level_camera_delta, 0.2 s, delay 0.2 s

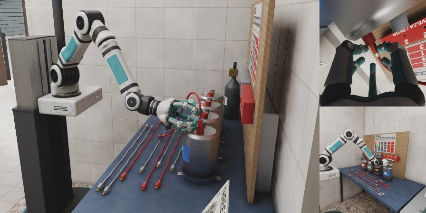R 134 377 1063, 90 14 -41, 17 -98 5, 47, tips 0 -30 145, 29 -10 147, 19 27 147, -18 25 147, -29 -9 147. Base. Camera 635, 0 29 96, 100 0 0

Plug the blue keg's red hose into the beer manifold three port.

R450492526505503504499t500499502i500500500m498497500r500500500l500500501 B500500500
